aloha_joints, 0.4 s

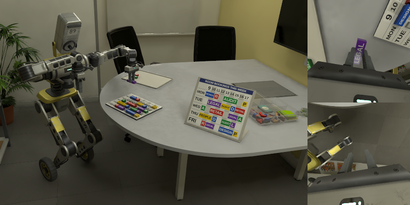R joints 115 36 -86 117 -63 97 8, 329 -98 172, 0 0 -100, 97 -25 0, 35. L joints 79 96 -64 125 -80 101 35, 292 393 88, 0 0 -100, 7 -100 0, 23. Torso joints 225. Base. Camera 1747 -1022 896, -59 68 -44, 74 67 4
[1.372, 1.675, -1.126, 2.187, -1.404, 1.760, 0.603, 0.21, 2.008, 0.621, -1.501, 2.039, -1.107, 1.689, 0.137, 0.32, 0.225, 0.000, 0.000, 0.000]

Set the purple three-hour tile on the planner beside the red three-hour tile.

[1.414, 1.182, -1.147, 1.976, -1.515, 1.848, 0.812, 0.00, 2.008, 0.622, -1.501, 2.040, -1.106, 1.689, 0.136, 0.32, 0.225, 0.000, 0.000, 0.000]
